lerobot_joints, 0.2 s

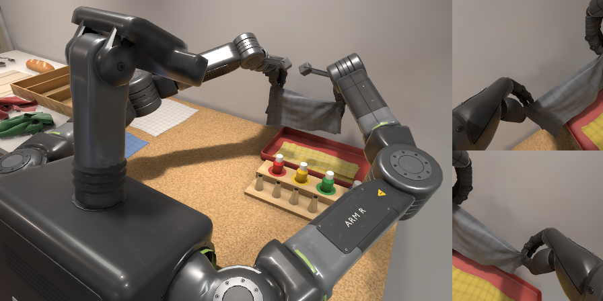R joints 114 24 -84 61 59 -56 40, 790 -149 989, 35 2 -94, 93 7 35, 0, tips 16 42 123, 23 57 125, 6 57 125, -11 43 56, -22 42 51. L joints 111 11 -76 53 50 -62 42, 793 55 989, 35 -2 -94, -93 7 -35, 0, tips 17 -46 122, 23 -58 125, 7 -56 124, -10 -43 56, -22 -42 51. Torso joints 140. Base. Camera -100 -305 1380, 71 43 -56, 54 -84 3
{"right_j1.pos": 114.1, "right_j2.pos": 24.1, "right_j3.pos": -83.8, "right_j4.pos": 61.0, "right_j5.pos": 58.9, "right_j6.pos": -56.4, "right_j7.pos": 40.4, "right_grip.pos": 0, "right_thumb_x.pos": 16.2, "right_thumb_y.pos": 42.1, "right_thumb_z.pos": 122.5, "right_index_x.pos": 23.1, "right_index_y.pos": 57.1, "right_index_z.pos": 125.0, "right_middle_x.pos": 6.3, "right_middle_y.pos": 56.8, "right_middle_z.pos": 125.1, "right_ring_x.pos": -10.5, "right_ring_y.pos": 43.1, "right_ring_z.pos": 56.0, "right_little_x.pos": -22.1, "right_little_y.pos": 41.8, "right_little_z.pos": 51.1, "left_j1.pos": 110.8, "left_j2.pos": 10.5, "left_j3.pos": -75.6, "left_j4.pos": 52.9, "left_j5.pos": 49.6, "left_j6.pos": -61.7, "left_j7.pos": 42.3, "left_grip.pos": 0, "left_thumb_x.pos": 17.0, "left_thumb_y.pos": -45.9, "left_thumb_z.pos": 121.8, "left_index_x.pos": 23.2, "left_index_y.pos": -57.9, "left_index_z.pos": 124.8, "left_middle_x.pos": 6.7, "left_middle_y.pos": -55.5, "left_middle_z.pos": 124.1, "left_ring_x.pos": -10.4, "left_ring_y.pos": -42.9, "left_ring_z.pos": 55.8, "left_little_x.pos": -21.9, "left_little_y.pos": -42.0, "left_little_z.pos": 50.8, "t1.pos": 140.0, "forward.pos": 0.0, "left.pos": 0.0, "turn_left.pos": 0.0}

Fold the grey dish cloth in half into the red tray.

{"right_j1.pos": 112.8, "right_j2.pos": 27.1, "right_j3.pos": -82.7, "right_j4.pos": 60.7, "right_j5.pos": 58.7, "right_j6.pos": -53.3, "right_j7.pos": 37.7, "right_grip.pos": 0, "right_thumb_x.pos": 17.3, "right_thumb_y.pos": 53.4, "right_thumb_z.pos": 118.2, "right_index_x.pos": 22.3, "right_index_y.pos": 49.7, "right_index_z.pos": 121.7, "right_middle_x.pos": 5.7, "right_middle_y.pos": 49.5, "right_middle_z.pos": 120.8, "right_ring_x.pos": -10.7, "right_ring_y.pos": 43.4, "right_ring_z.pos": 55.9, "right_little_x.pos": -21.4, "right_little_y.pos": 41.0, "right_little_z.pos": 51.8, "left_j1.pos": 110.5, "left_j2.pos": 5.8, "left_j3.pos": -75.9, "left_j4.pos": 48.5, "left_j5.pos": 46.6, "left_j6.pos": -59.4, "left_j7.pos": 44.2, "left_grip.pos": 0, "left_thumb_x.pos": 16.8, "left_thumb_y.pos": -54.9, "left_thumb_z.pos": 118.5, "left_index_x.pos": 21.9, "left_index_y.pos": -50.6, "left_index_z.pos": 122.5, "left_middle_x.pos": 5.7, "left_middle_y.pos": -49.9, "left_middle_z.pos": 121.2, "left_ring_x.pos": -10.6, "left_ring_y.pos": -43.3, "left_ring_z.pos": 55.6, "left_little_x.pos": -21.5, "left_little_y.pos": -42.0, "left_little_z.pos": 50.8, "t1.pos": 140.0, "forward.pos": 0.0, "left.pos": 0.0, "turn_left.pos": 0.0}
